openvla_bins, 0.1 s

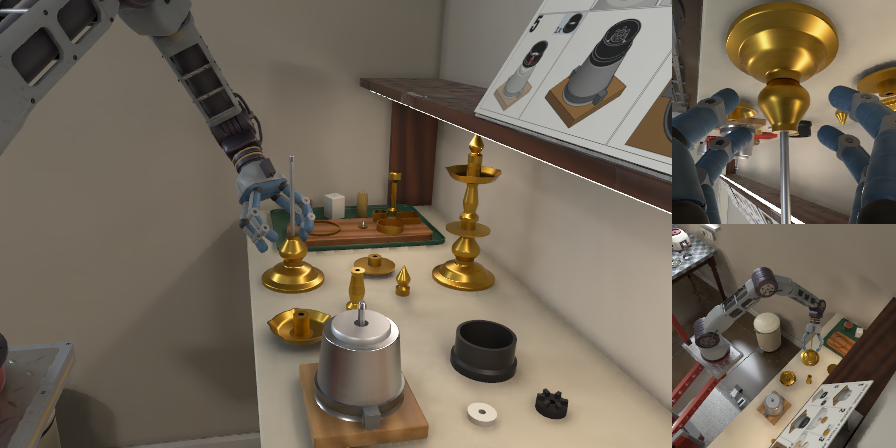R -91 20 979, 45 85 -28, 76 -21 61, 71, tips 19 -43 147, 18 44 147, -18 37 146, -18 -37 146. Base. Camera 426, 2 -94 -33

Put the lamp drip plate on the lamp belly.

132 122 140 130 122 128 137 128 129 128 128 128 128 128 128 128 128 128 128 128 128 128
